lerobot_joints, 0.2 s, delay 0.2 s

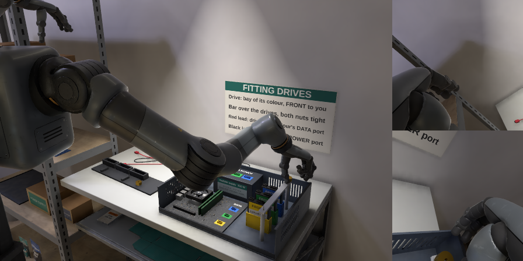R joints -1 56 -3 82 21 -61 64, 500 -659 130, 2 -4 -100, 52 -85 5, 47, tips 12 14 123, 26 77 125, 6 78 124, -13 40 67. L joints 55 70 -6 136 72 -101 50, 484 186 592, 26 0 -97, -95 20 -26, 96, tips 17 13 122, 29 -106 123, 6 -107 125, -18 -107 121. Torso joints 744. Base. Camera -483 -656 636, 89 30 -34, 31 -95 -3
{"right_j1.pos": -0.8, "right_j2.pos": 56.3, "right_j3.pos": -2.8, "right_j4.pos": 81.7, "right_j5.pos": 21.1, "right_j6.pos": -61.0, "right_j7.pos": 64.4, "right_grip.pos": 49, "right_thumb_x.pos": 12.1, "right_thumb_y.pos": 14.2, "right_thumb_z.pos": 123.1, "right_index_x.pos": 26.3, "right_index_y.pos": 77.4, "right_index_z.pos": 124.9, "right_middle_x.pos": 5.6, "right_middle_y.pos": 77.5, "right_middle_z.pos": 124.4, "right_ring_x.pos": -13.1, "right_ring_y.pos": 40.4, "right_ring_z.pos": 66.6, "left_j1.pos": 55.0, "left_j2.pos": 69.7, "left_j3.pos": -6.2, "left_j4.pos": 136.0, "left_j5.pos": 71.8, "left_j6.pos": -100.6, "left_j7.pos": 50.5, "left_grip.pos": 100, "left_thumb_x.pos": 17.0, "left_thumb_y.pos": 12.7, "left_thumb_z.pos": 121.9, "left_index_x.pos": 29.1, "left_index_y.pos": -106.0, "left_index_z.pos": 123.5, "left_middle_x.pos": 5.6, "left_middle_y.pos": -106.9, "left_middle_z.pos": 124.6, "left_ring_x.pos": -18.0, "left_ring_y.pos": -107.0, "left_ring_z.pos": 121.0, "t1.pos": 743.5, "forward.pos": 0.0, "left.pos": 0.0, "turn_left.pos": 0.0}

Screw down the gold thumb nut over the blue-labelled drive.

{"right_j1.pos": 3.4, "right_j2.pos": 55.1, "right_j3.pos": -4.9, "right_j4.pos": 79.2, "right_j5.pos": 20.1, "right_j6.pos": -61.6, "right_j7.pos": 64.8, "right_grip.pos": 45, "right_thumb_x.pos": 20.9, "right_thumb_y.pos": 18.1, "right_thumb_z.pos": 123.7, "right_index_x.pos": 26.6, "right_index_y.pos": 77.2, "right_index_z.pos": 124.9, "right_middle_x.pos": 5.6, "right_middle_y.pos": 76.8, "right_middle_z.pos": 124.3, "right_ring_x.pos": -13.3, "right_ring_y.pos": 40.0, "right_ring_z.pos": 65.9, "left_j1.pos": 54.8, "left_j2.pos": 69.8, "left_j3.pos": -5.7, "left_j4.pos": 136.4, "left_j5.pos": 72.1, "left_j6.pos": -100.8, "left_j7.pos": 50.6, "left_grip.pos": 100, "left_thumb_x.pos": 17.0, "left_thumb_y.pos": 12.7, "left_thumb_z.pos": 121.9, "left_index_x.pos": 29.1, "left_index_y.pos": -106.0, "left_index_z.pos": 123.5, "left_middle_x.pos": 5.6, "left_middle_y.pos": -106.9, "left_middle_z.pos": 124.6, "left_ring_x.pos": -18.0, "left_ring_y.pos": -107.0, "left_ring_z.pos": 121.0, "t1.pos": 743.5, "forward.pos": 0.0, "left.pos": 0.0, "turn_left.pos": 0.2}
